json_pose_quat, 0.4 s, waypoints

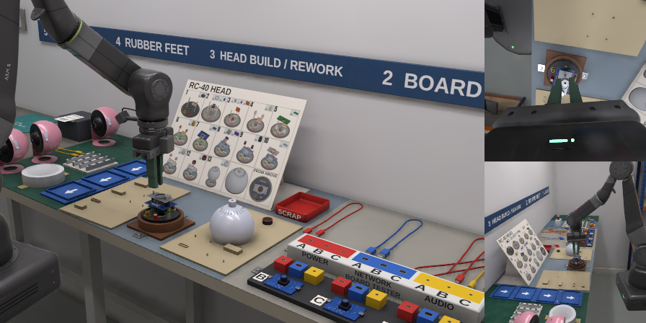R 404 -210 110, 0 -1 -100, 100 9 0, 14. Base. Camera -630 -959 596, 84 43 -33, 45 -89 1
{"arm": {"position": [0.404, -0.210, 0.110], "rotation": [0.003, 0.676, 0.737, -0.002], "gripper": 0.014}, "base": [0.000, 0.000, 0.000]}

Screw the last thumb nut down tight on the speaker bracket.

{"arm": {"position": [0.403, -0.204, 0.105], "rotation": [0.002, 0.652, 0.758, -0.002], "gripper": 0.010}}
